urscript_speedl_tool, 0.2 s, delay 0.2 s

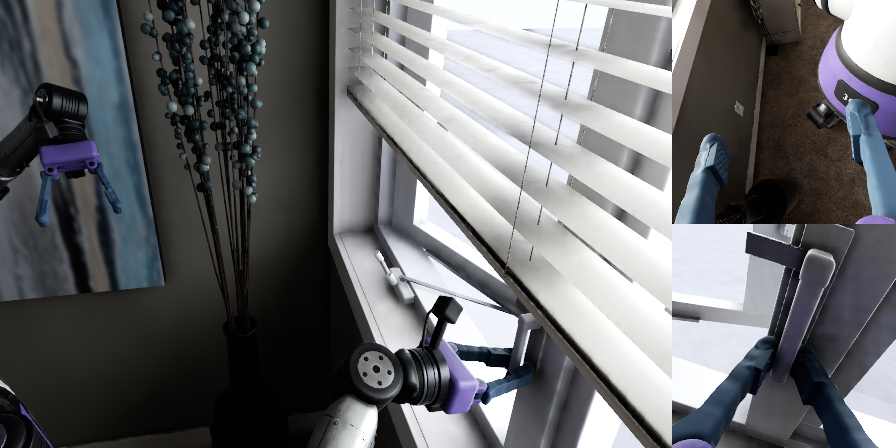R 230 468 497, 93 19 32, 33 0 -94, 13. L -423 400 781, 31 67 -67, -92 2 -40, 100. Camera 1575, 1 47 88, 100 -1 0

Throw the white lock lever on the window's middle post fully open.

speedl(in_tool([0.008, 0.080, -0.014, -0.19, -0.12, -0.88]), a=5) # right
rq_move(235) # right
speedl(in_tool([0.000, 0.000, 0.000, 0.00, 0.00, 0.00]), a=5) # left
rq_move(0) # left
